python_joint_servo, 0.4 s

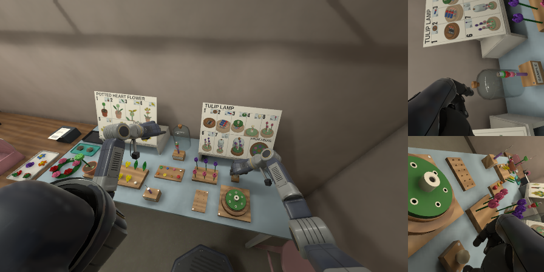R joints 5 43 -33 42 63 -75 -112, 549 -22 862, 25 12 -96, -41 91 0, 20, tips 15 22 125, 15 71 126, 7 44 74, -10 41 66, -21 39 60. L joints 78 36 -52 95 51 -67 -77, 522 449 1055, 46 44 -77, -69 72 0, 72, tips 15 12 123, 16 -105 124, 6 -44 75, -10 -40 66, -22 -39 60. Torso joints 709. Base. Camera 112 28 1572, 67 22 -71, 32 -95 0
right.servo_j([0.089, 0.749, -0.583, 0.730, 1.100, -1.301, -1.952])
right.gripper.move(0.020)
right.move_thumb(0.015, 0.022, 0.125)
right.move_index(0.015, 0.071, 0.126)
right.move_middle(0.007, 0.044, 0.074)
right.move_ring(-0.010, 0.041, 0.066)
right.move_little(-0.021, 0.039, 0.060)
left.servo_j([1.365, 0.637, -0.909, 1.658, 0.897, -1.175, -1.342])
left.gripper.move(0.072)
left.move_thumb(0.015, 0.012, 0.123)
left.move_index(0.016, -0.105, 0.124)
left.move_middle(0.006, -0.044, 0.075)
left.move_ring(-0.010, -0.040, 0.066)
left.move_little(-0.022, -0.039, 0.060)
torso.move(0.709)
base.move(0.000, 0.000, 0.000)

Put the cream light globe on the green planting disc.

right.servo_j([0.066, 0.753, -0.571, 0.654, 1.114, -1.256, -2.011])
right.move_index(0.016, 0.071, 0.125)
left.servo_j([1.365, 0.637, -0.909, 1.657, 0.898, -1.175, -1.342])
left.move_index(0.016, -0.106, 0.124)
left.move_little(-0.021, -0.039, 0.059)
